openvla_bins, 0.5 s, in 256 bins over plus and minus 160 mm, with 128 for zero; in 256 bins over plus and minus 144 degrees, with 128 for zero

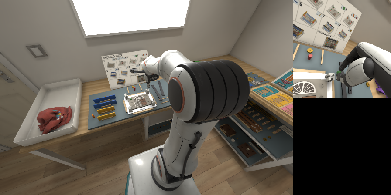R 18 -107 837, 1 66 75, 11 -75 65, 0, tips 21 51 177, 23 82 178, 9 63 91, -14 60 82, -31 59 74. Base. Camera 669, 0 -68 -74

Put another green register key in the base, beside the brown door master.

129 212 92 129 126 126 0 128 128 128 128 128 128 128 128 128 128 128 128 128 128 128 128 128 128
